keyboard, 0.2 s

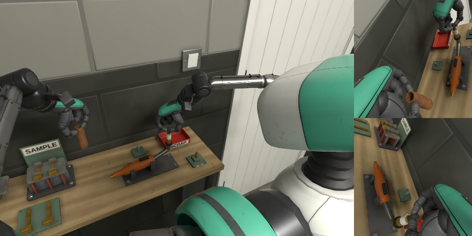R -24 489 634, 2 100 1, -96 1 29, 0, tips 17 35 106, 19 55 108, 7 45 63, -10 41 56, -22 41 51. L -278 397 510, 0 100 0, -31 0 -95, 8, tips 18 -31 108, 18 -63 109, 6 -45 63, -10 -43 56, -22 -42 51. Base. Camera 639, 1 56 83, 100 -1 0

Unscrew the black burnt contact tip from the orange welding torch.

R> a2 r1 s1 q21 ring 0 1 -1 L> x8
